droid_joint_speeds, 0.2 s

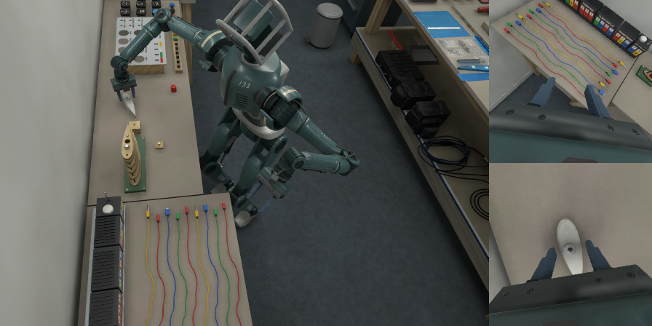R joints 86 83 -109 93 -92 67 112, 383 -502 38, 0 0 -100, -98 20 0, 56. L joints 133 115 -106 133 -101 79 19, 362 439 281, 67 0 -74, 0 -100 0, 57. Torso joints 398. Base. Camera 866 794 1357, -44 -39 -81, -76 64 11

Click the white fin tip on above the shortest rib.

[-0.15, -0.08, -0.05, -0.08, 0.00, -0.20, 0.00, 0.49, 0.00, 0.00, 0.00, 0.00, 0.00, 0.00, 0.00, 0.48, 0.000, 0.000, 0.000, 0.00]
